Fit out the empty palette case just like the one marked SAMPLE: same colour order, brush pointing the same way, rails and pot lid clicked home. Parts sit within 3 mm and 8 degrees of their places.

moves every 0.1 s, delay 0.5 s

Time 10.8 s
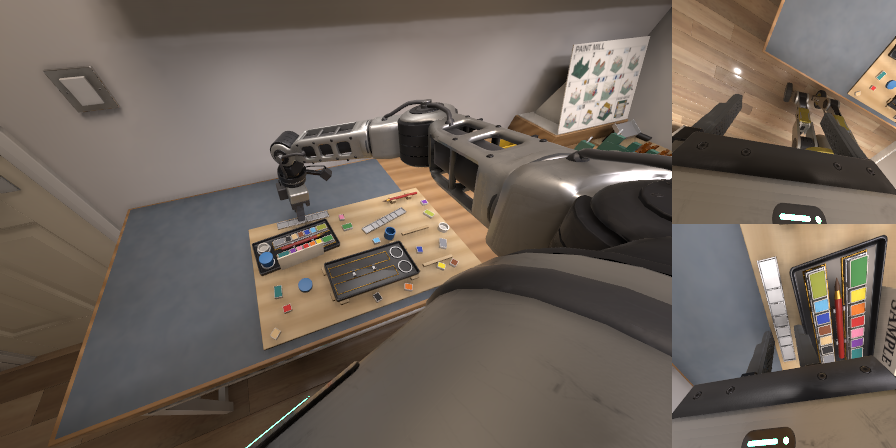C550 R473626363500600500536500407029e536549336 L400558243500600500583500556110e382525177 E466550

R500505500
R500503500
hold
hold
R500500499500500500471
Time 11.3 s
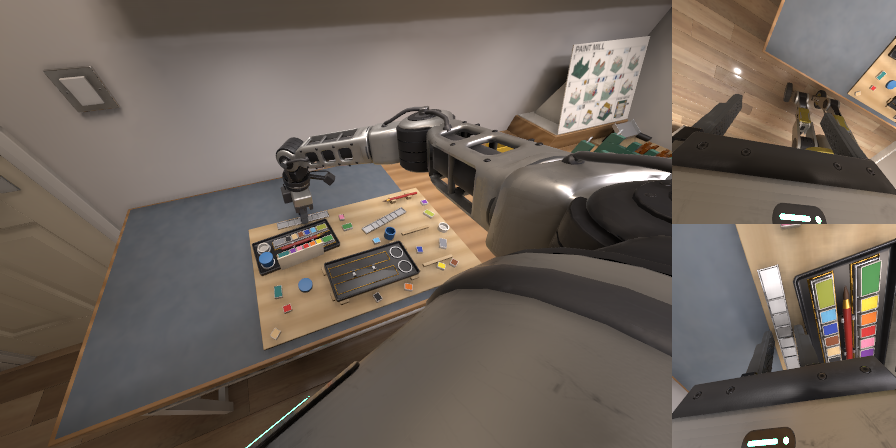C550 R474631364500600500533500406029e536551336 L400558243500600500583500556110e382525177 E466550

hold
hold
hold
hold
hold
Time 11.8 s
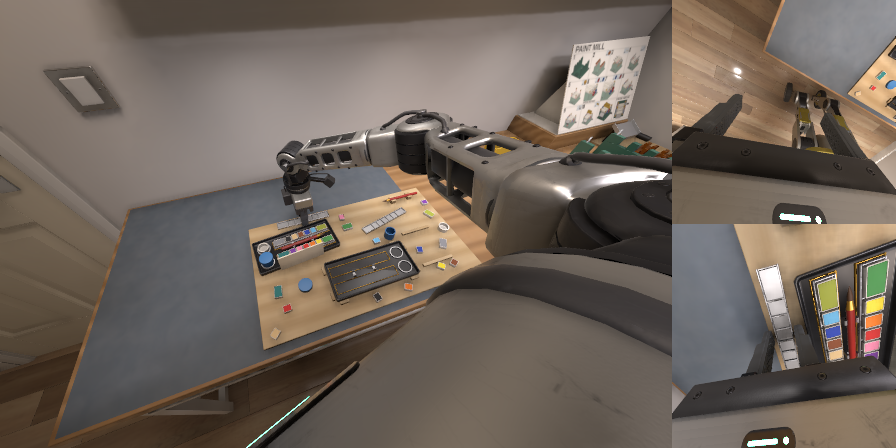C550 R474632364500600500533500406028e536552336 L400558243500600500583500556110e382525177 E466550

R500497501
R500492501
R500481500
R501472498
R505469495
R510472490
R518481483
R525490476
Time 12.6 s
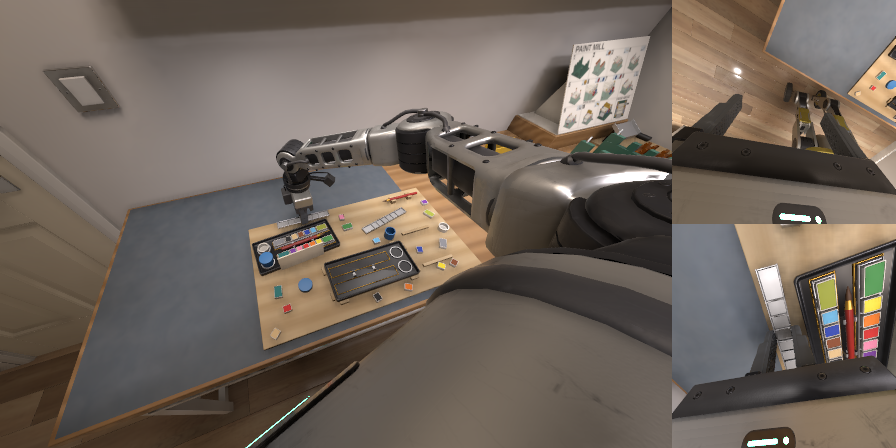C550 R475630364500600500533500406023e537550336 L400558243500600500583500556110e382525177 E466550

R531498471
R533500469e537494496
R534501467e537493494
R534500467
R534500468
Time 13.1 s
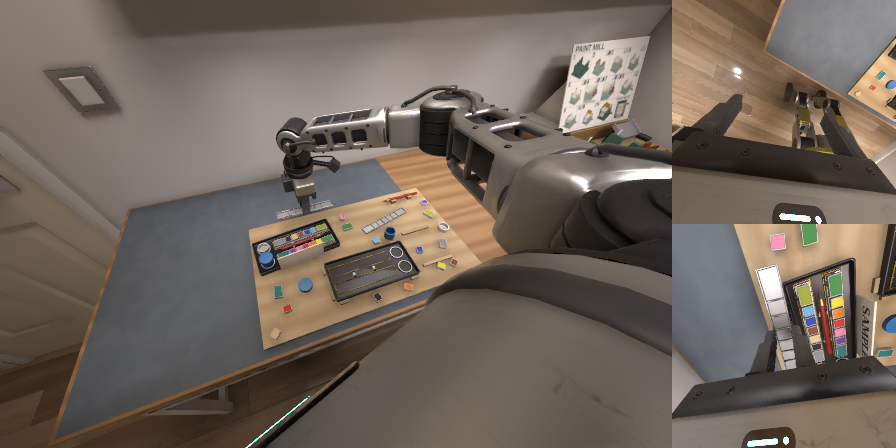C550 R480617359500600501533501406023e549543338 L400558243500600500583500556110e382525177 E466550

R533501468
R532503469
R530506471
R524512477
R517517483
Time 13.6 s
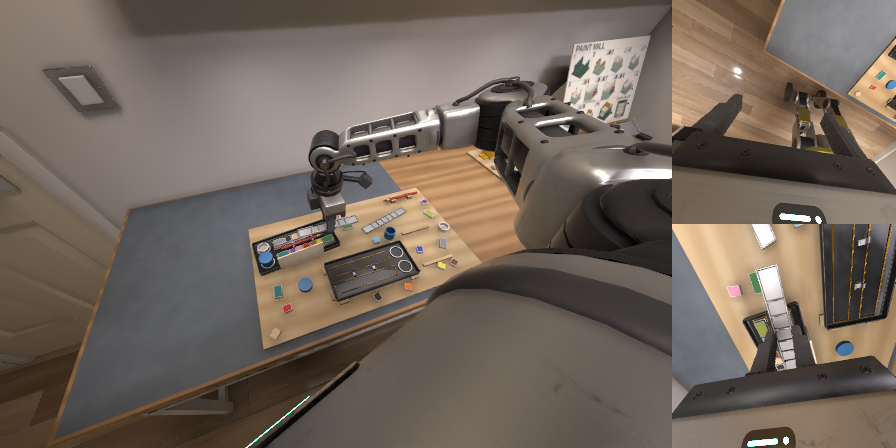C550 R501615342500600501532501405023e572539333 L402557244500600500583500555110e382524179 E466550

R510519491
R504517497
R501512499
R500506500
hold
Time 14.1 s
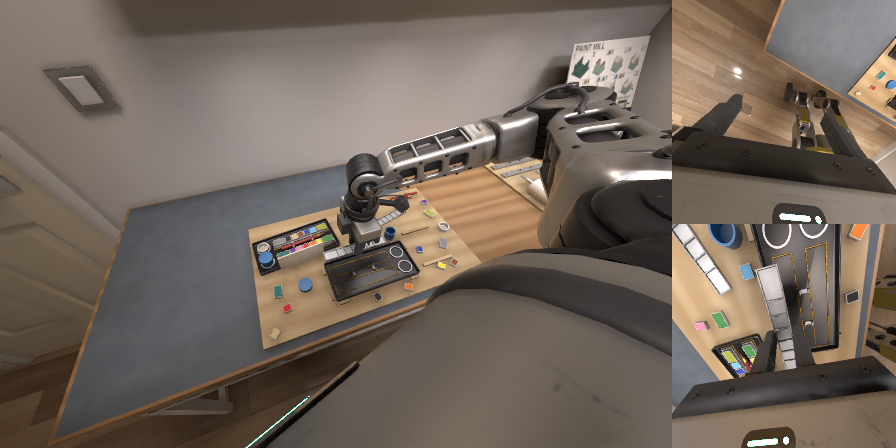C550 R516618327500600500532500405023e584540327 L402557244500600500583500555110e382524179 E466550

hold
R500500500
hold
hold
R500504500
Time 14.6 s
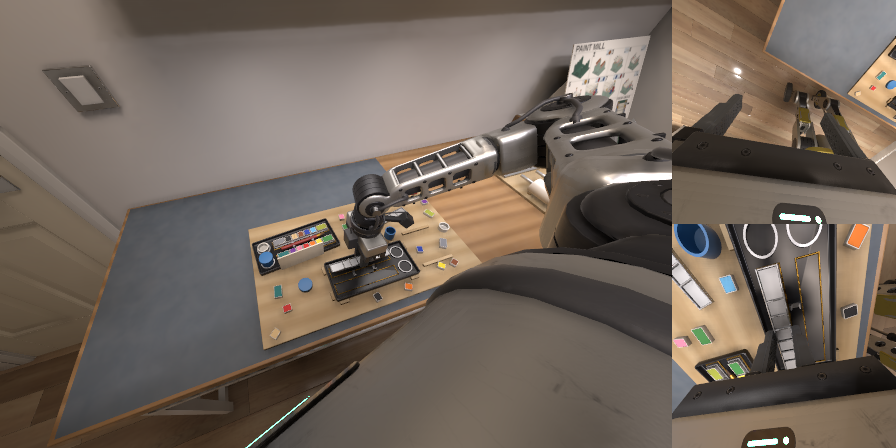C550 R517625325500600500532500405023e584542327 L402557244500600500583500555110e382524179 E466550

R500507500
R500508500500501500500
R500507500
R500506500
R500504500
R500503500
R500502500
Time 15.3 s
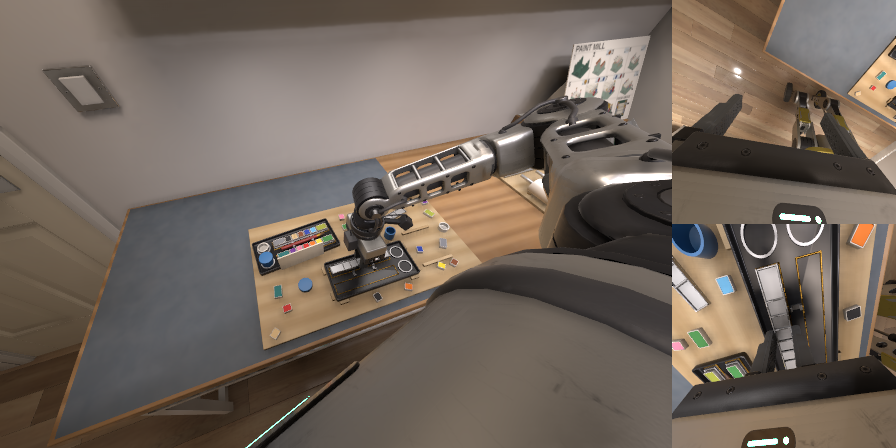C550 R517627325500600500532500405023e583543327 L402557245500600500583500555110e382524179 E466550

hold
hold
R500503500
R500506500
R500508500
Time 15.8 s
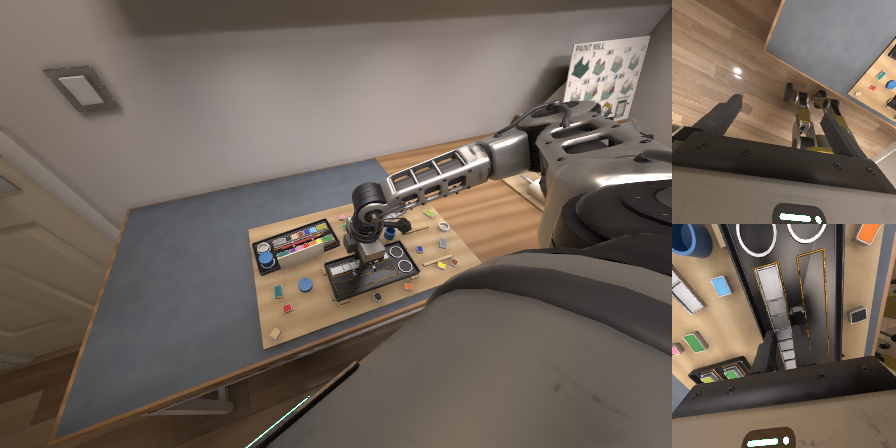C550 R517629325500600500531500405022e583544327 L402557245500600500583500555110e382524179 E466550

R500510500
hold
R501509500
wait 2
R500505500e497498502
R501501500499500500510e497496502
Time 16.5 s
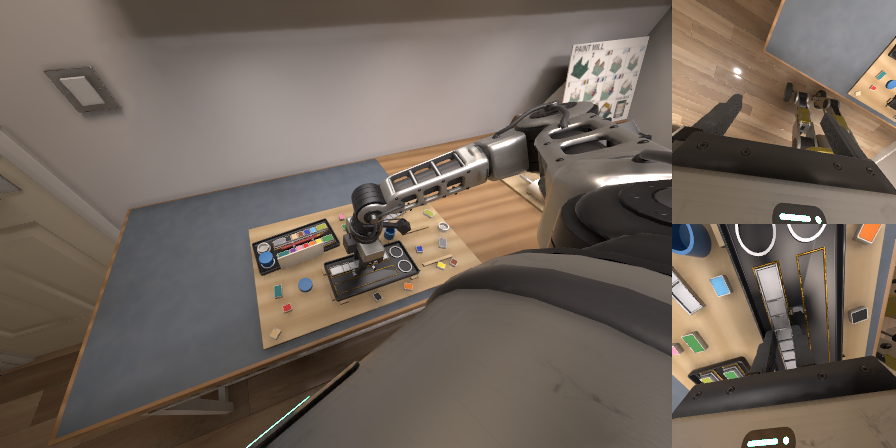C550 R517630326500600500531500405023e582544328 L402557245500600500583500555110e382524179 E466550

R500500500499500500506e500500500
R500500500500500500500e501502499
Re500499500
hold
hold
hold
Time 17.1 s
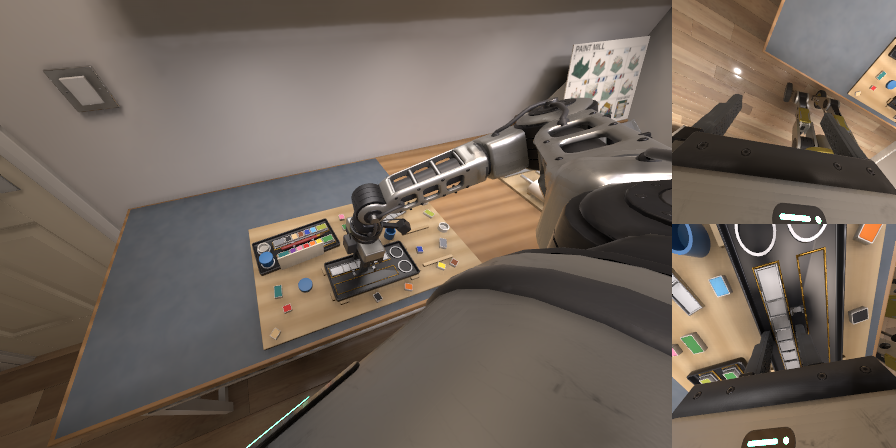C550 R517630325500600499531499405029e582543328 L402557245500600500583500555110e382524179 E466550

R500496500
R500491500
R501483501
R502478503500499500508
R506483510500498500500
R511490520500497500500
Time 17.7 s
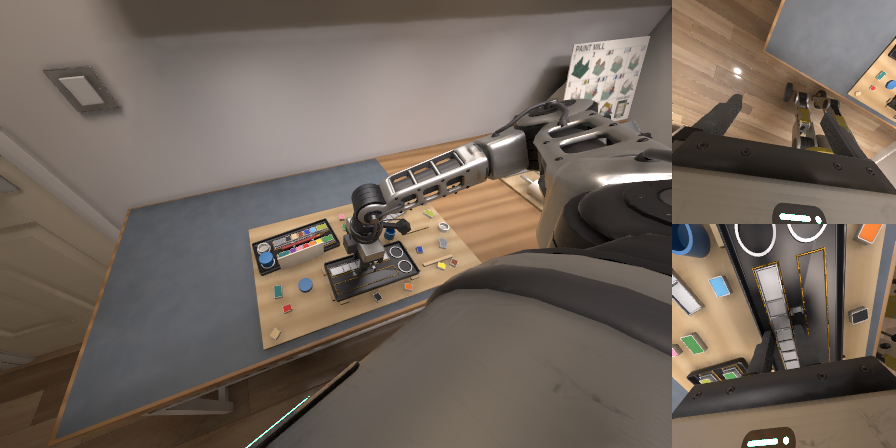C550 R517630325500600500531500405028e582543328 L402557245500600500583500555110e382524178 E466550

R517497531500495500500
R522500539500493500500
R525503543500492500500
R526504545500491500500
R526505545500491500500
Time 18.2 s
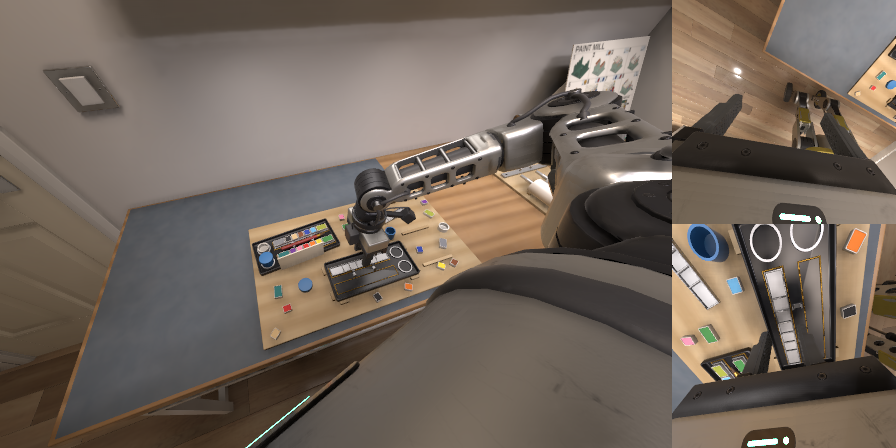C550 R517623328500600500534500406036e585540326 L400558243500600500583500556110e382525177 E466550

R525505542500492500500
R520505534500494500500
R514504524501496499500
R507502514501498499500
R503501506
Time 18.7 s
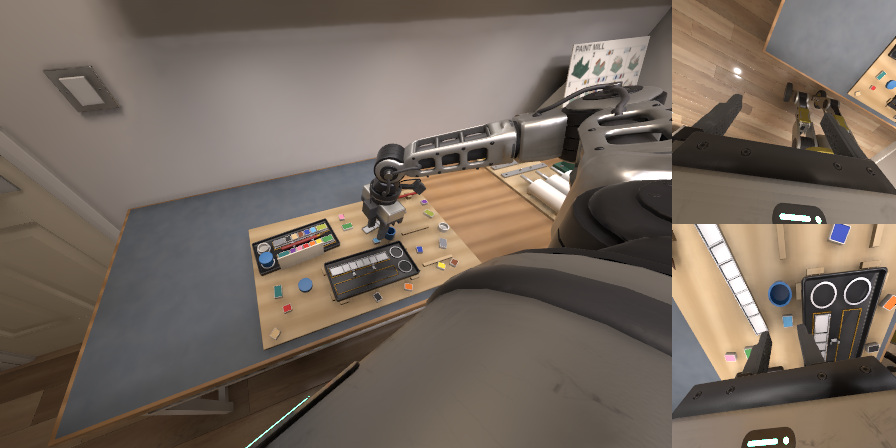C550 R532622350500600500546500411036e591537322 L402557245500600500583500555110e382524179 E466550

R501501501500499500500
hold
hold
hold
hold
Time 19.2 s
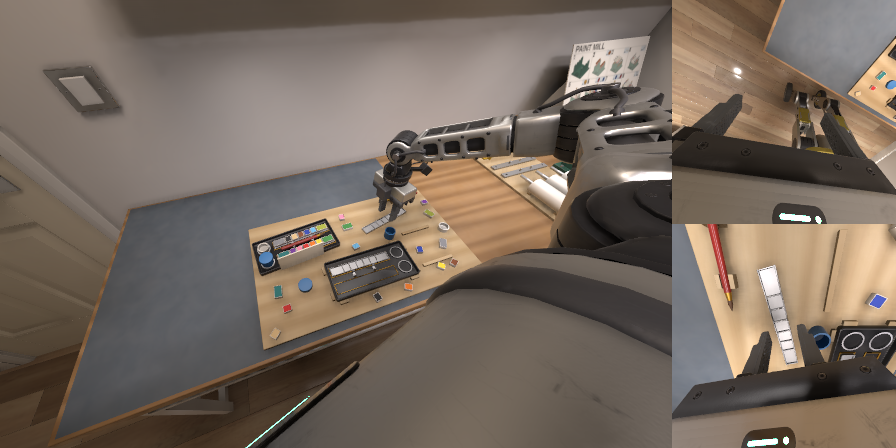C550 R540624364500600500553500415036e590538323 L402557244500600500583500555110e382524178 E466550

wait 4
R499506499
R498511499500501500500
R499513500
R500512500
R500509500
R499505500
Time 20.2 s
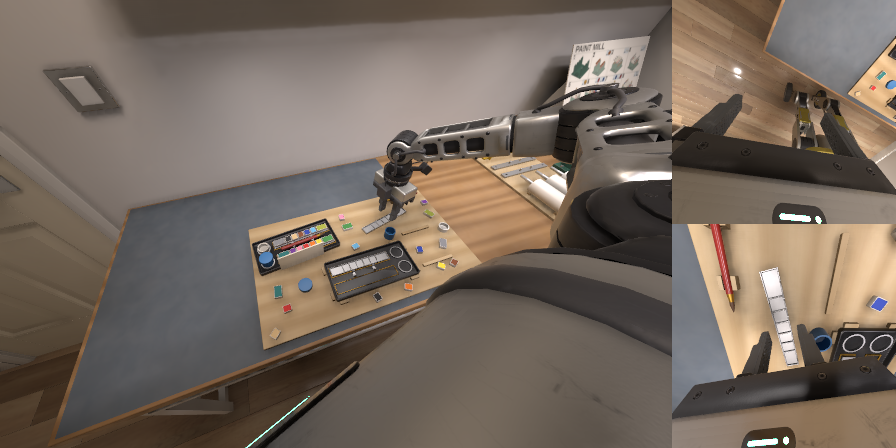C550 R540625364500600500554500416036e590538323 L402557245500600500583500555110e382524179 E466550

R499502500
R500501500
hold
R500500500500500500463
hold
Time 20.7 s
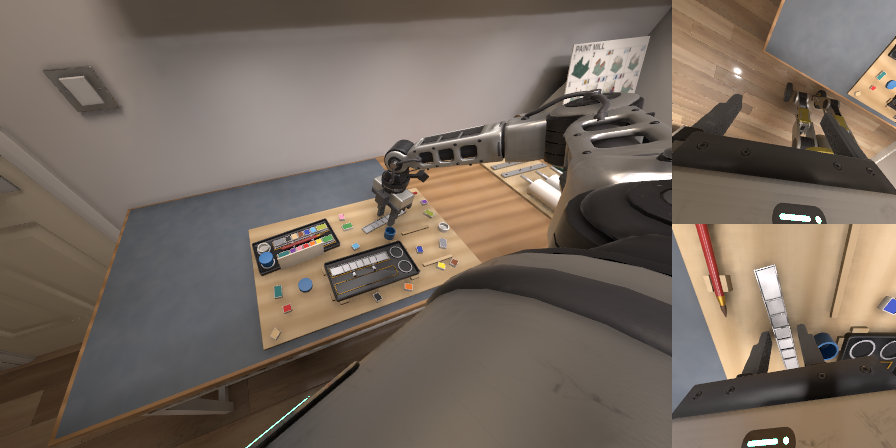C550 R540631364500600500553500415036e588540324 L402557245500600500583500555110e382524178 E466550

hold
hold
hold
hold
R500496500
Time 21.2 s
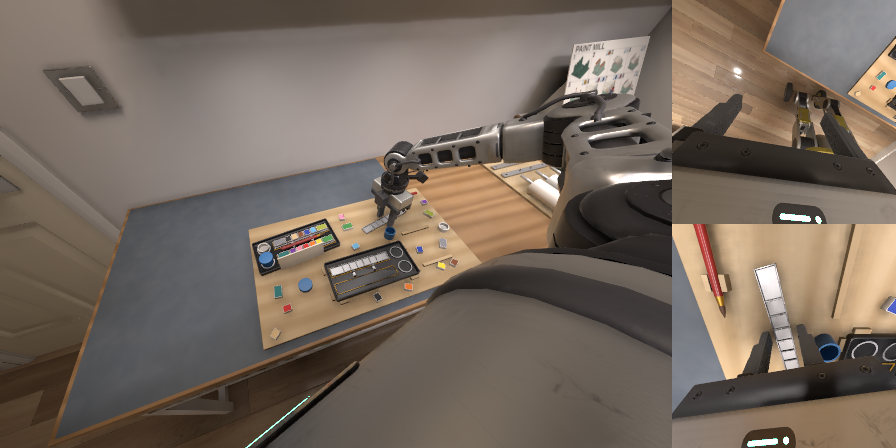C550 R540631364500600500553500415023e588540324 L402557245500600500583500555110e382524179 E466550

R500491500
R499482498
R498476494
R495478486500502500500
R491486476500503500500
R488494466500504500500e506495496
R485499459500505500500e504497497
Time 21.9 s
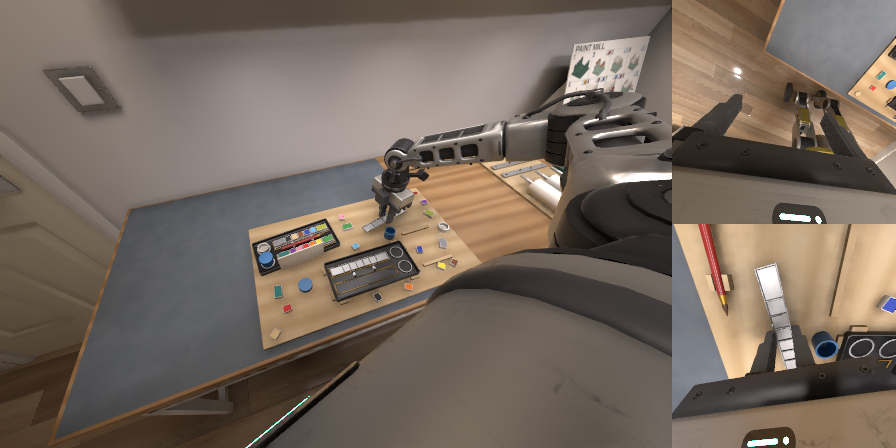C550 R539627363500600500553500415023e590539324 L402557245500600500583500555110e382524178 E466550

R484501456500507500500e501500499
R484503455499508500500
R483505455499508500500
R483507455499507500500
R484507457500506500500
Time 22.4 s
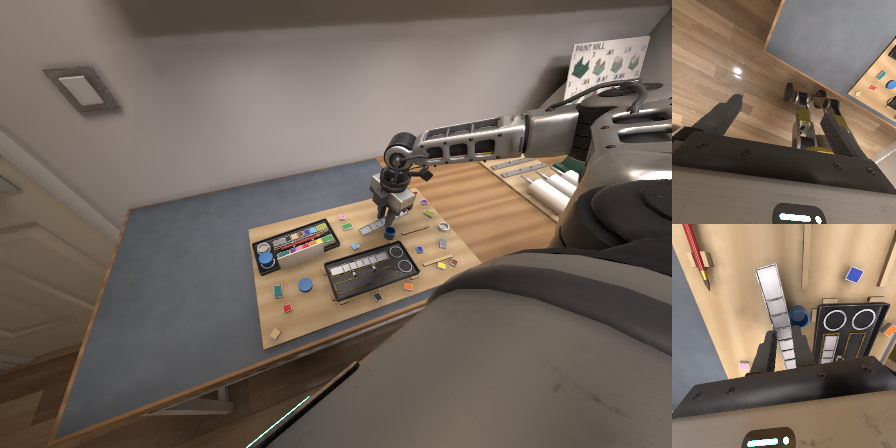C550 R534620349500600501548500412022e594536321 L402557244500600500583500555110e382524179 E466550

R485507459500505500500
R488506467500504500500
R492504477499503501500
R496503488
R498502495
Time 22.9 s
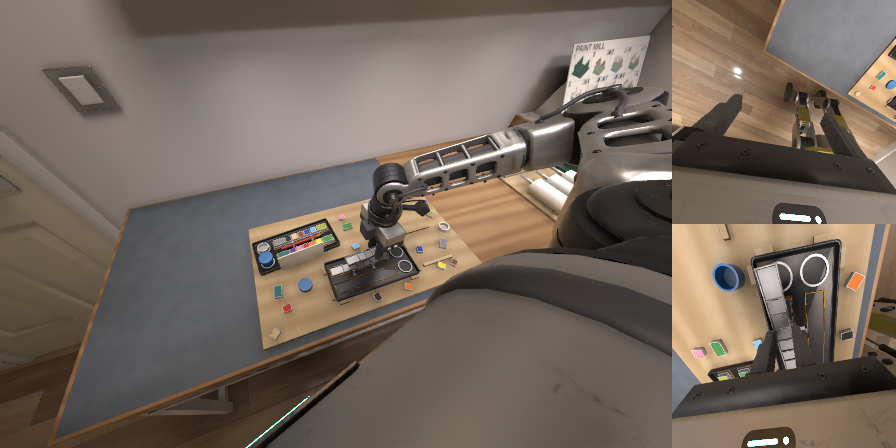C550 R525623325500600500536500407022e590538323 L402557245500600500583500555110e382524179 E466550

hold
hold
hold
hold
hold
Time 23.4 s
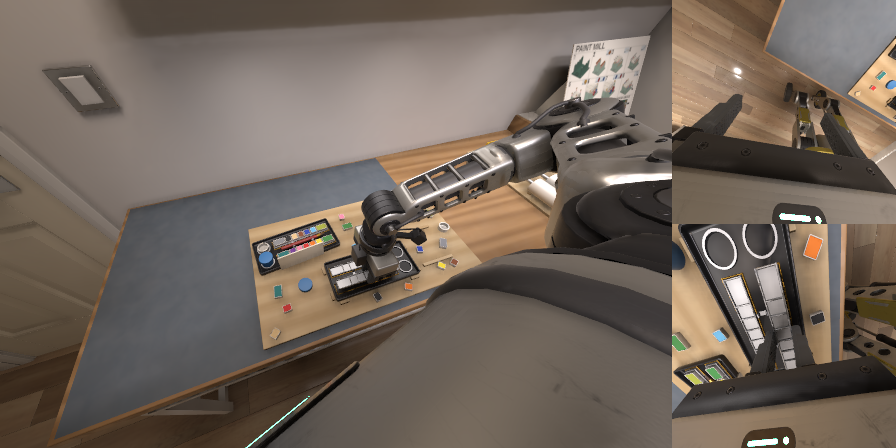C550 R521625314500600499531500405023e587542325 L402557245500600500583500555110e382524179 E466550

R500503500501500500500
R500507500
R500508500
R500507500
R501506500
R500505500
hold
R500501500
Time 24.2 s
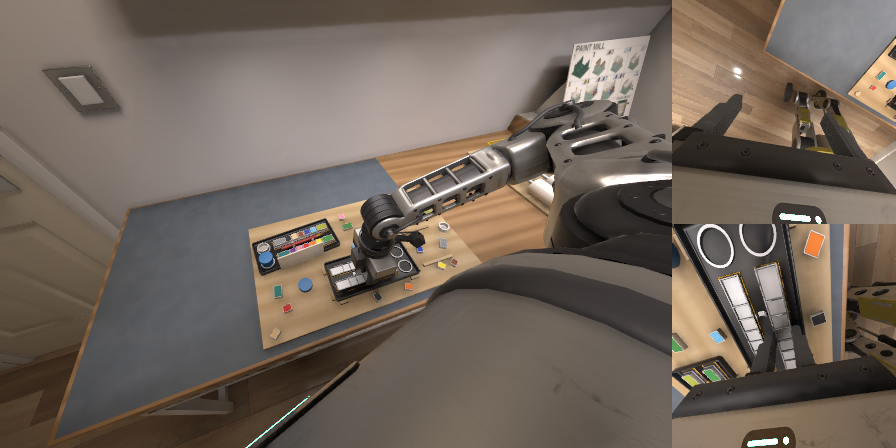C550 R521627314500600500531500405023e586543325 L402557245500600500583500555110e382524179 E466550

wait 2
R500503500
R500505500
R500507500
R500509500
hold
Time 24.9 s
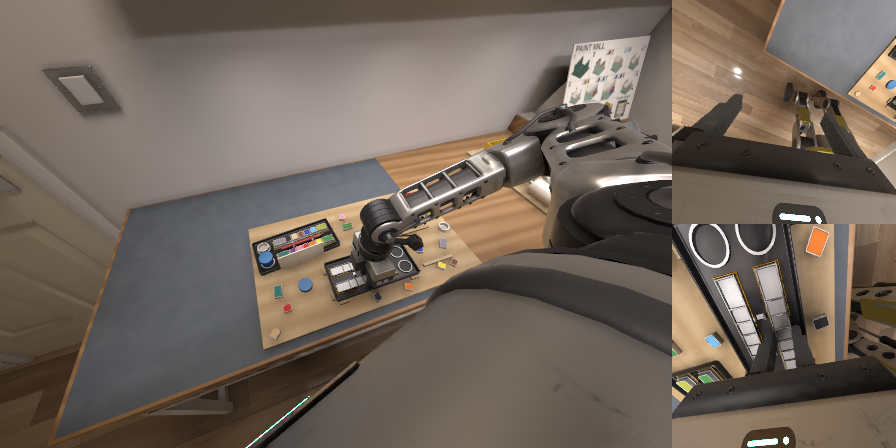C550 R521629314500600500531500405023e585544325 L402557244500600500583500555110e382524179 E466550

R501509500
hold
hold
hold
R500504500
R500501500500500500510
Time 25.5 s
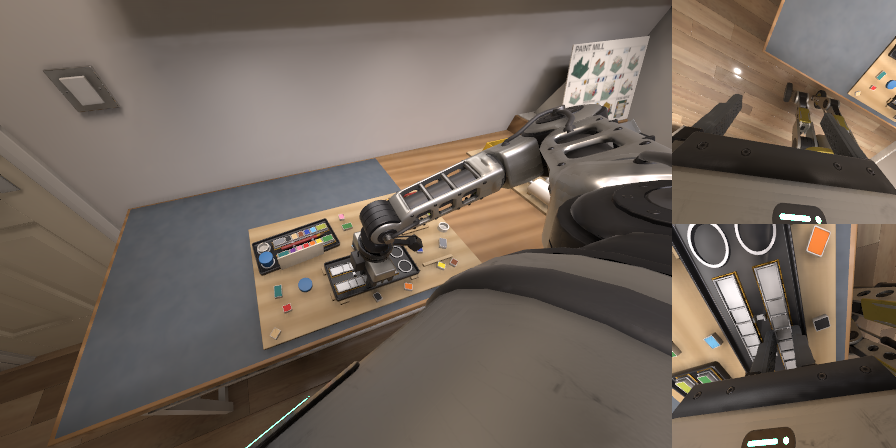C550 R521630315500600500532501405022e585544326 L402557244500600500583500555110e382524179 E466550

R500500500500500500506
hold
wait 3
R500496500
R501491500
R501483500
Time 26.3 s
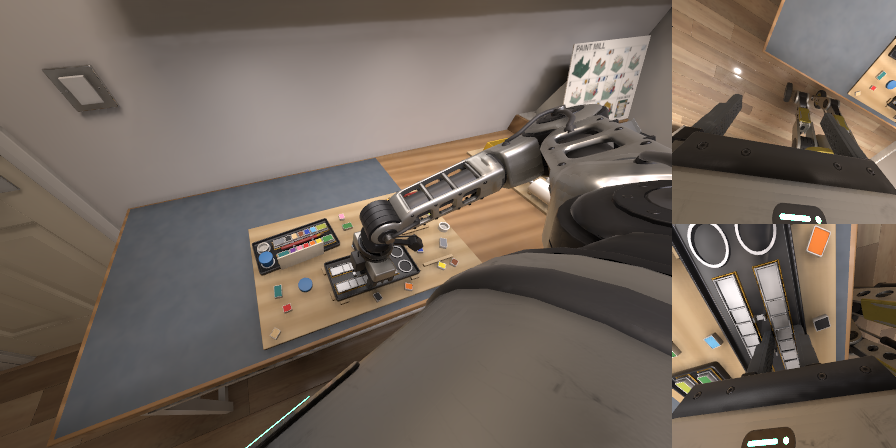C550 R521630314500600500532500405028e585544325 L402556244500600500583500555110e382524179 E466550

R503478500500499500500e506487498
R510481502500495500500e514486493
R519489504500490499500
R531496505500486499500
R540499507500483500500
R545501508500481500500
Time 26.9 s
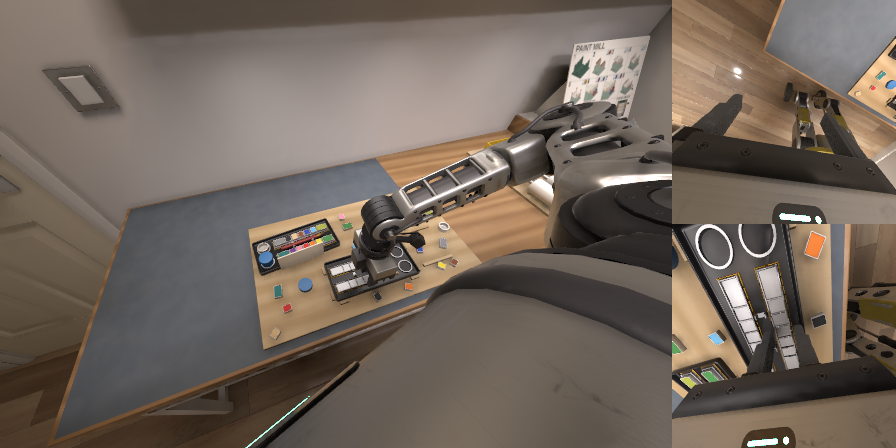C550 R521625314500600501532501405028e587541325 L402557245500600500583500555110e382524179 E466550

R546503508500480500500
R547504508500480500500
R547505508500481500500
R545505508500481499500
R542505508500481499500e512490473
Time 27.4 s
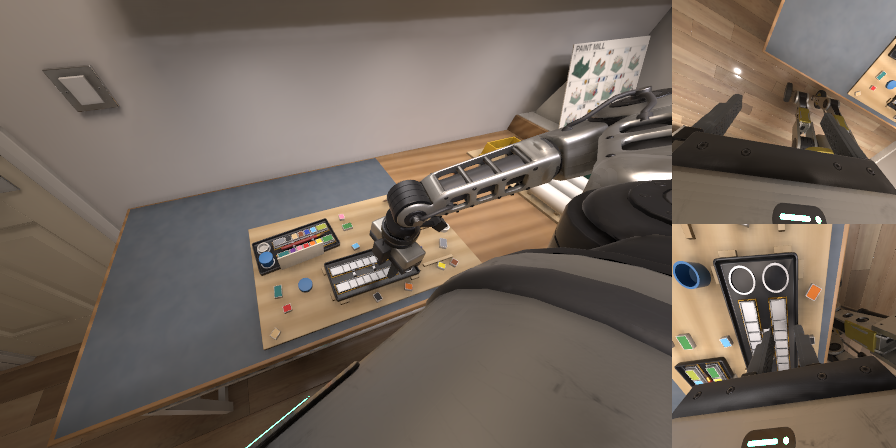C550 R536620317500600501553501415028e603533311 L402557244500600500583500555110e382524178 E466550

R533505507500484500500
R523504505500488500500
R513502502
R505501501500497500500
hold
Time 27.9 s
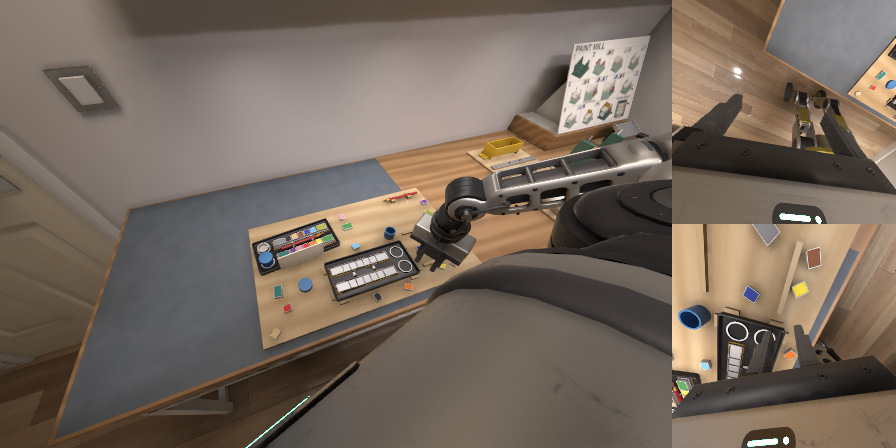C550 R561623321500600501580500439028e614525293 L402557245500600500583500555110e382524179 E466550

R501500500
hold
hold
hold
R500505500
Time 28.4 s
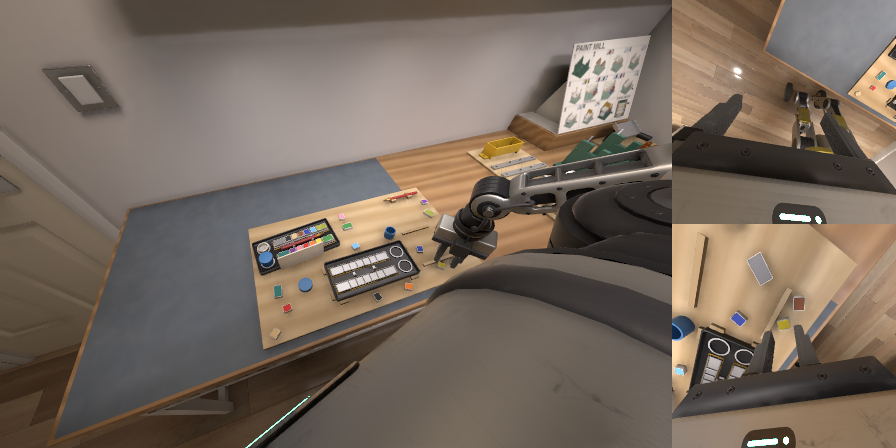C550 R570624322500600500588501452028e615523289 L402556244500600500583500555110e382524179 E466550

R500511500
R501513500
R501511500
R500507500
R500504500
R500502500
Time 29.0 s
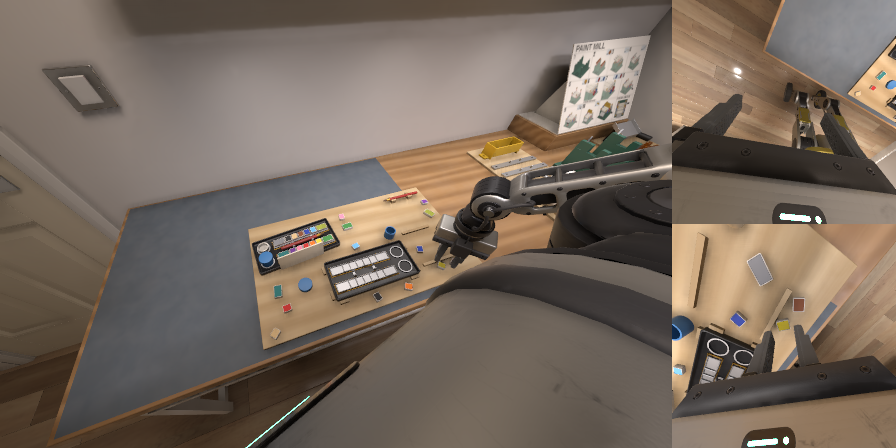C550 R570625322500600501588500452028e615524291 L402556244500600500583500555110e382524179 E466550

hold
hold
R500500500500500500471
hold
hold
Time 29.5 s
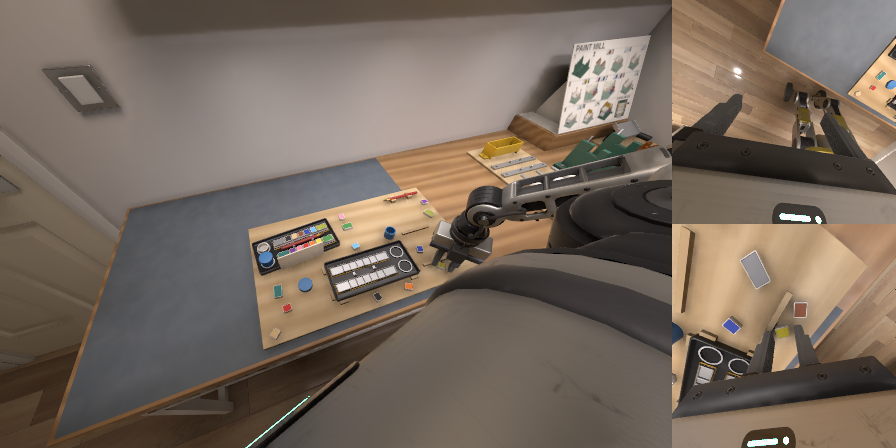C550 R570630322500600500588500452028e614525293 L402556245500600500583500555110e382524179 E466550

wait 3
R500496500
R499491500
R497482500500501500500
R494476500499502500500
R485477500499504500500
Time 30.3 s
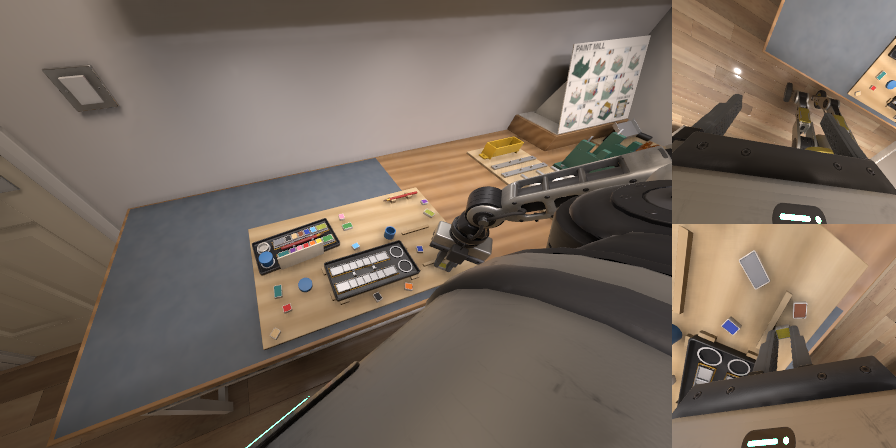C550 R570630322500600500588500452018e614525293 L402556245500600500583500555110e382524179 E466550

R475484499500506499500
R464492499500510499500
R457498500500514500500
R454501499500517501500
R453502499500518501500
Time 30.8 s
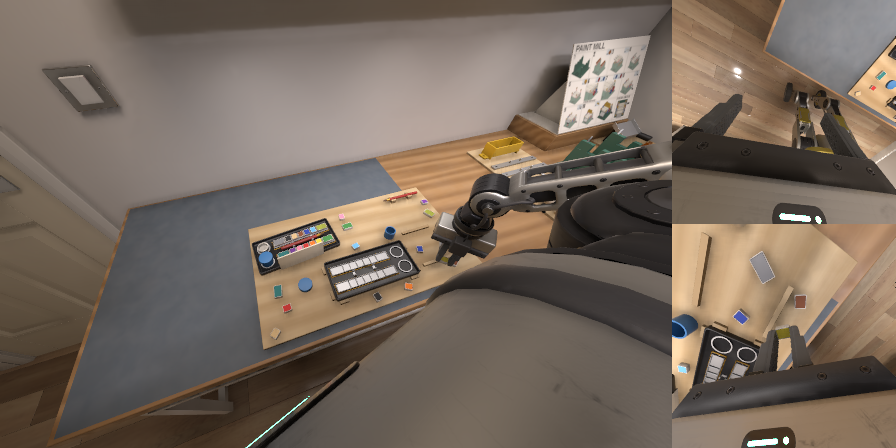C550 R567620322500600500586500449018e615523289 L402556244500600500583500555110e382524179 E466550

R452503499500519500500
R452505499500520500500e465517541
R453506499500520500500
R453507500500519500500
R455508499500516500500
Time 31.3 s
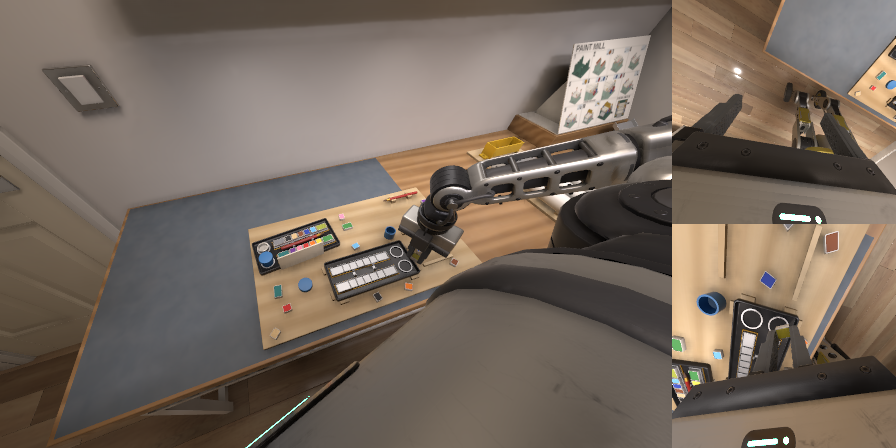C550 R545619322500600500570500429018e607531306 L402556244500600500583500555110e382524179 E466550

R457507499500514501500
R466505499500510501500
R476503499500506501500
R487502499500503500500
R495501500
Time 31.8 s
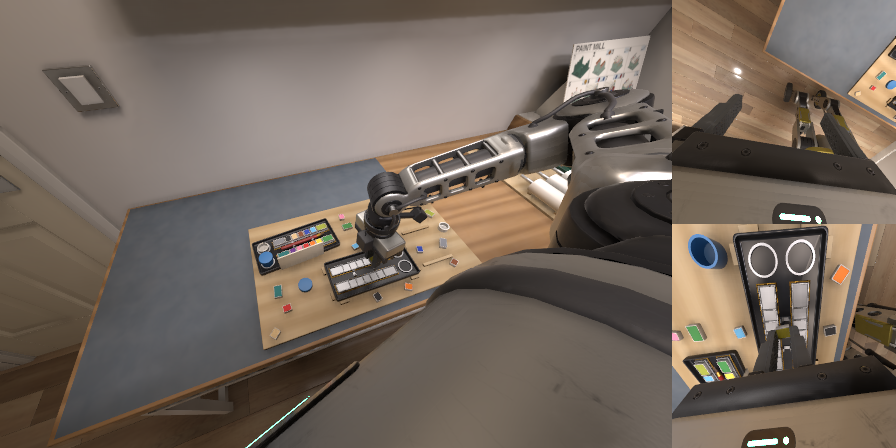C550 R519622322501600500542499409018e585540326 L402557245500600500583500555110e382524179 E466550

hold
hold
R500500500
hold
hold
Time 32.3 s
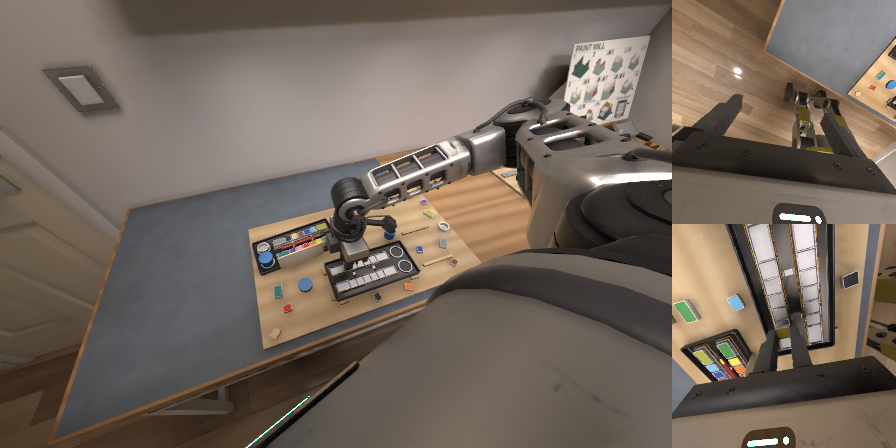C550 R508624322500600500532500405018e575544331 L402557245500600500583500555110e382524179 E466550

R500504500500501500500
R500507500
R500507500
R500506500
R500505500
R500504500
R500503500
R500502500
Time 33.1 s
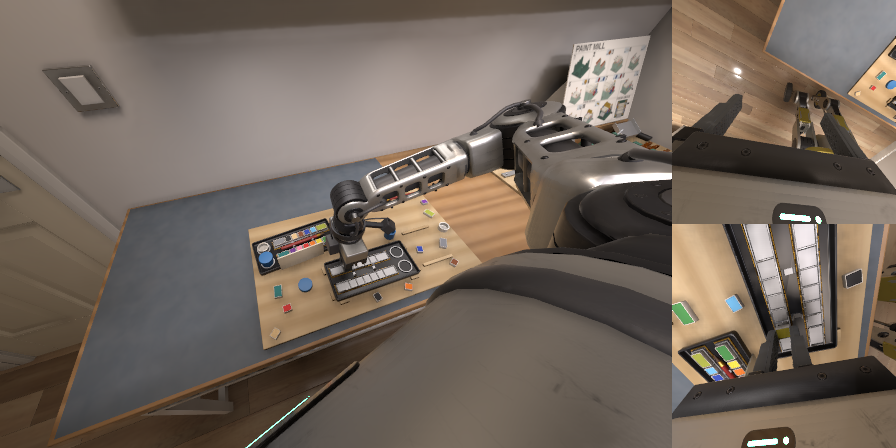C550 R508626322500600500531500405018e574545331 L402557245500600500583500555110e382524179 E466550

hold
hold
R500500500501500500510
R500500500501500500506
R500500499500500500500
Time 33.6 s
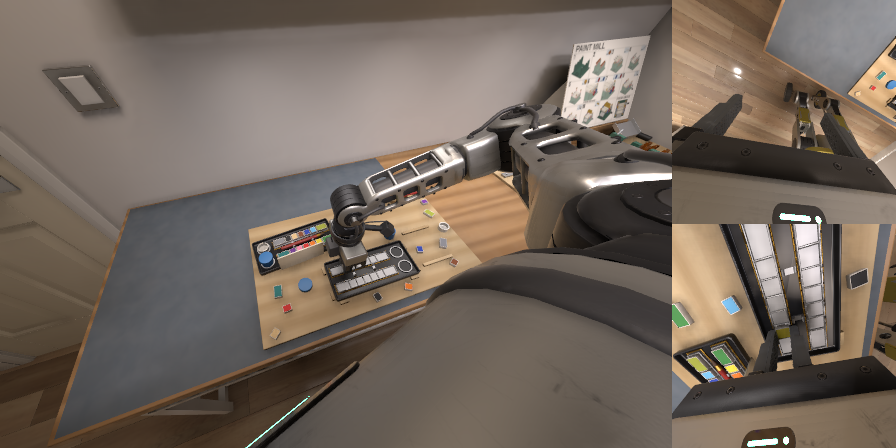C550 R507628322500600500531500405018e574546331 L402557245500600500583500555110e382524179 E466550

hold
R500500500
hold
hold
R500496500
R500491500
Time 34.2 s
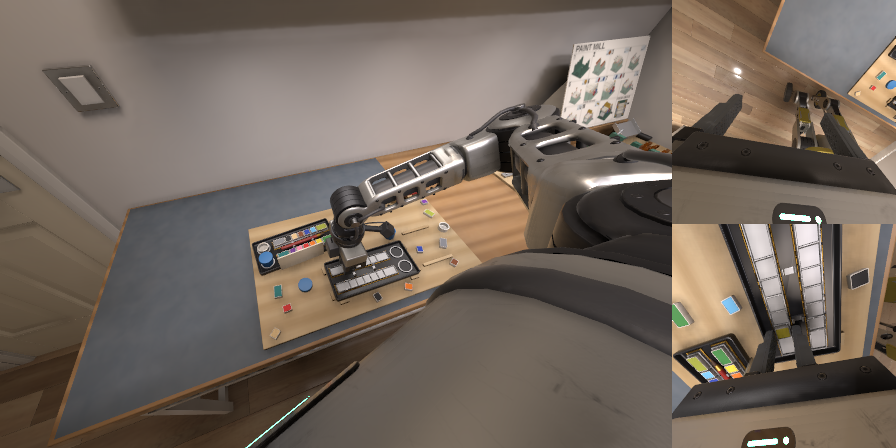C550 R507628322500600500531500405024e574546331 L402557245500600500583500555110e382524179 E466550

R500485500500503500500
R500482500500506500504
R501487500500511500500
R502494499500516500500
R504499499500519500500
R505500498500520500500
R507500497500520500500e506497498
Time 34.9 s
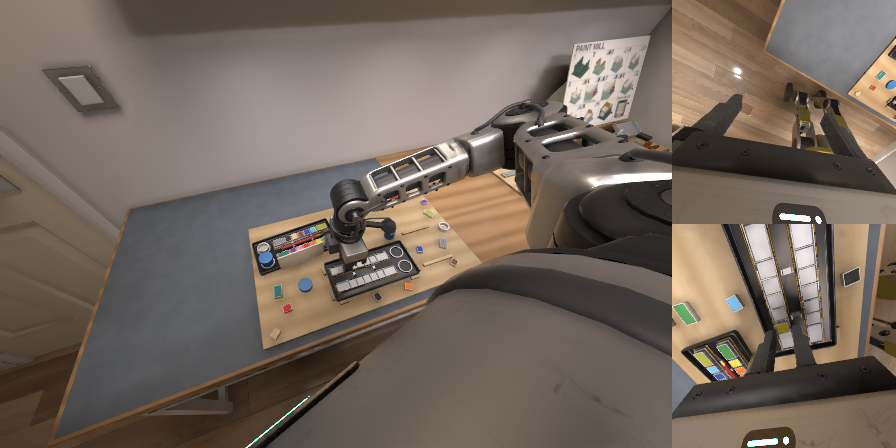C550 R508622322500600500527500404024e575544331 L402557245500600500583500555110e382524179 E466550

R508500496500519500500
R511500496500519500500
R513500495500519500500
R515500494500519500500
R517501493500519500500
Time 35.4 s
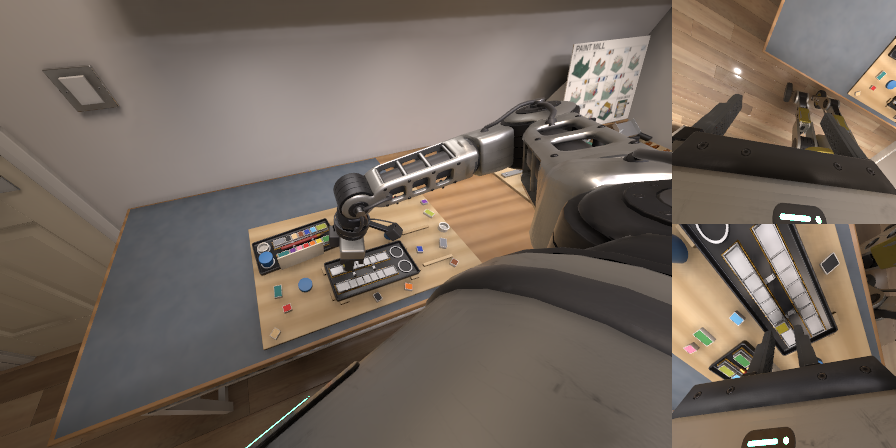C550 R510621321500600500493500400028e578544330 L402557244500600500583500555110e382524179 E466550

R519501493500520500500
R520500492500520500500
R521500492500519500500
R522501491499519500500
R522502491499519500500
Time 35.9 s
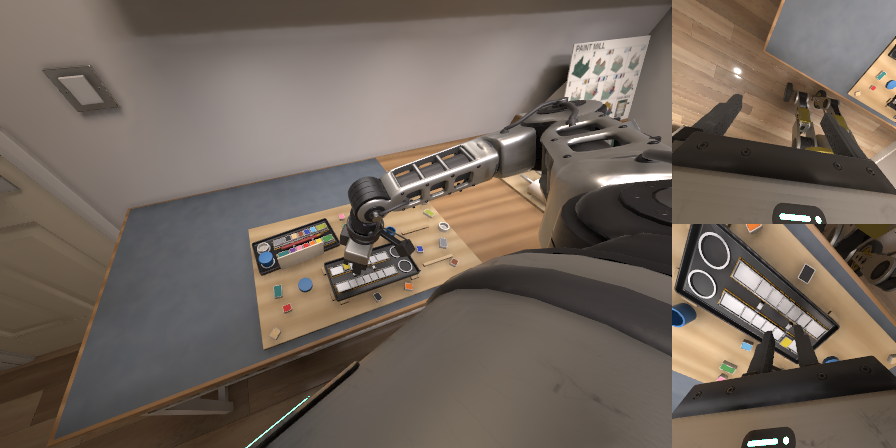C550 R517621318500600500458500409028e585543326 L402556245500600500583500555110e382524179 E466550

R522502491500519500500
R521502492500519500500
R520503492500519500500
R519503493500519499500
R517502493500519500500
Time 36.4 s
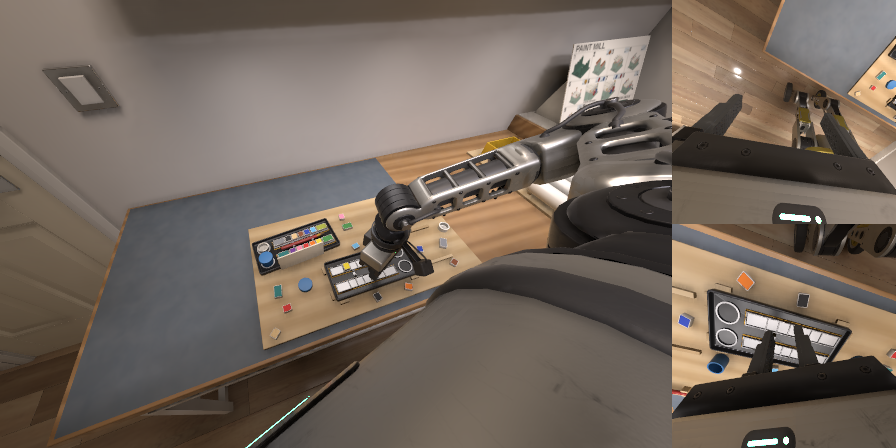C550 R529621313500600500428500431028e595539318 L402556245500600500583500555110e382524179 E466550

R515502494500520500500
R512502495500520500500
R510502496500519500500
R508502497500519500500
R507502497500519500500
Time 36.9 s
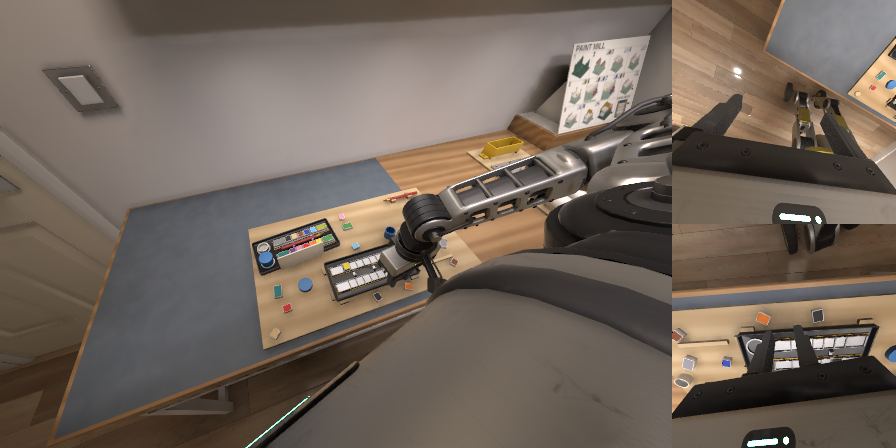C550 R539623309500600500408500461028e603535311 L402556245500600500583500555110e382524179 E466550

R505502498500519500500
R503501499500518500500
R502500500500516500500
R501500500500511500500
R500500500500506500500
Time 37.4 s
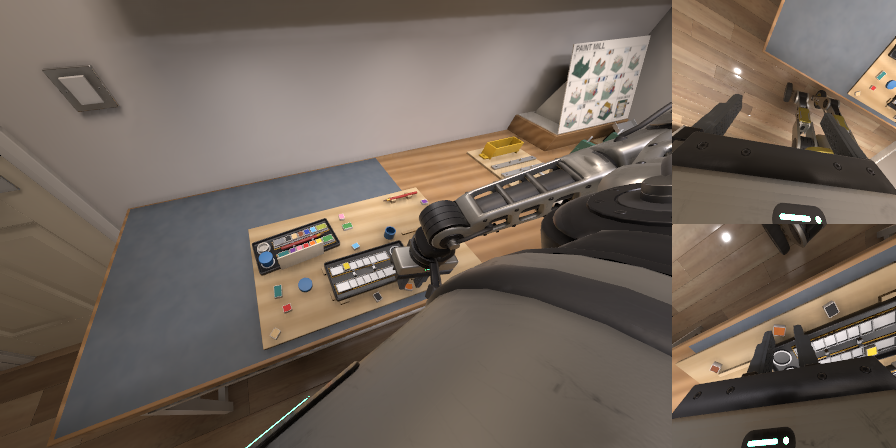C550 R544624307500600500400500497028e606532307 L402556245500600500583500555110e382524179 E466550

hold
hold
hold
hold
hold
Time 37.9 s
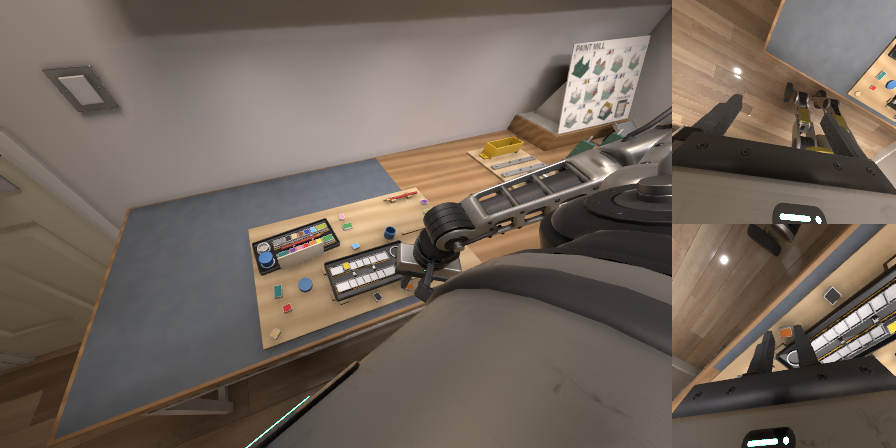C550 R545624306500600500402500521028e607531306 L402556245500600500583500555110e382524179 E466550

R500506500
R500511500
R500513500
R500511501
R500508501
R500505500
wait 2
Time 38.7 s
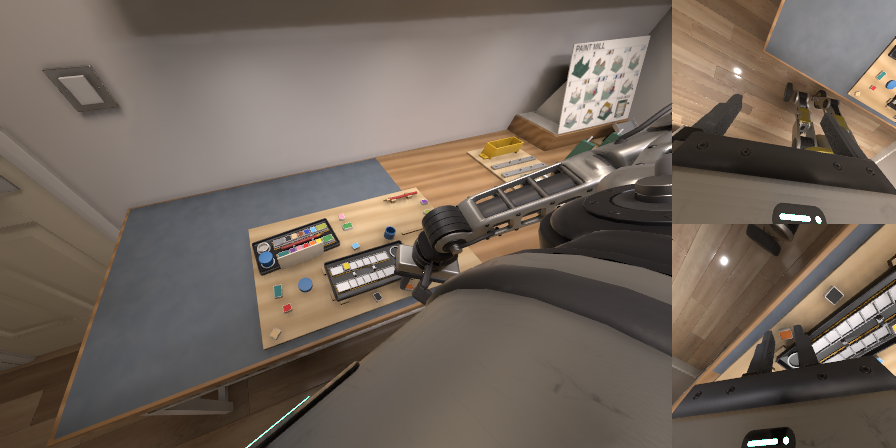C550 R545627307500600500402500521028e606533308 L402556245500600500583500555110e382524179 E466550

R500500500499500500472
hold
hold
hold
hold
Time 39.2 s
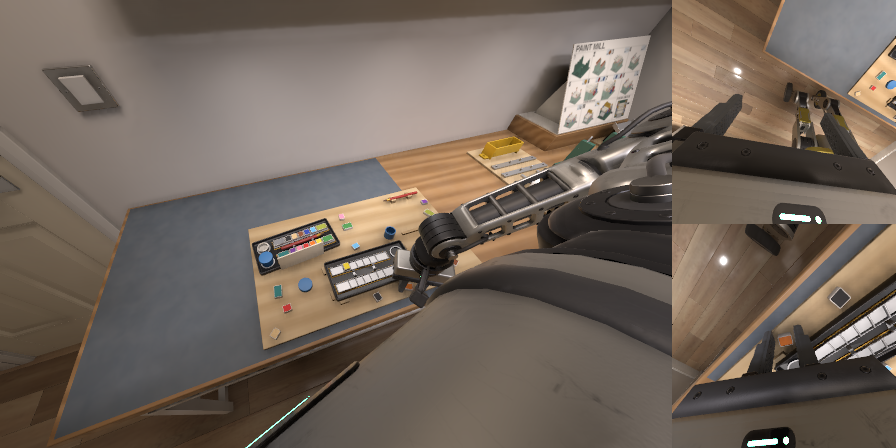C550 R545630307500600500402500521028e605534309 L402556244500600500583500555110e382524179 E466550

hold
R500496500
R500491500
R500483500501497500500
R499478500501493500500
R499482500500488499500
R499490501499484499500
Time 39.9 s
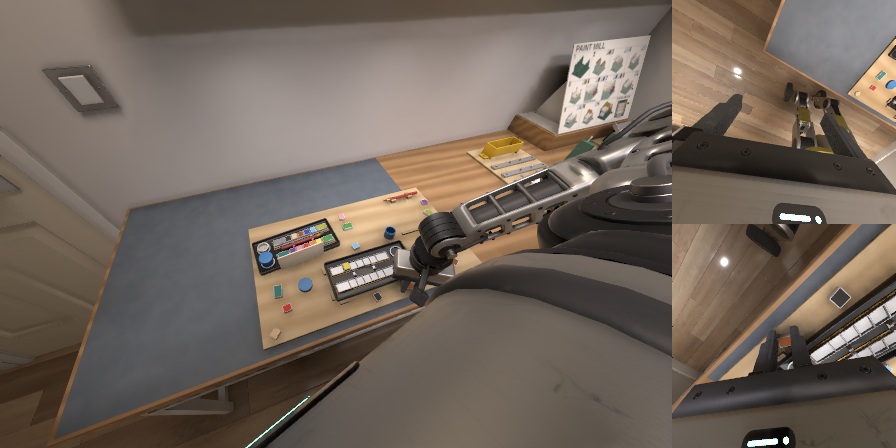C550 R545630307500600499402500521018e605534309 L402556245500600500583500555110e382524179 E466550

R497496502500481500500
R496499502500481500500
R494500503500481500500
R493500504500481500500
R491500505500480500500
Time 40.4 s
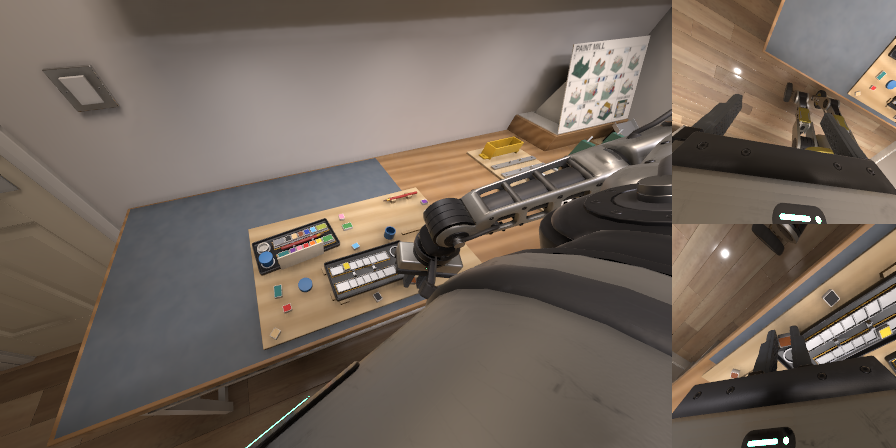C550 R545621307501600500400501505018e607530306 L402556245500600500583500555110e382524179 E466550

R489500506500480500500
R488500507500481500500
R487500508500481500500
R485500509500481501500
R483501509500481501500e486506514
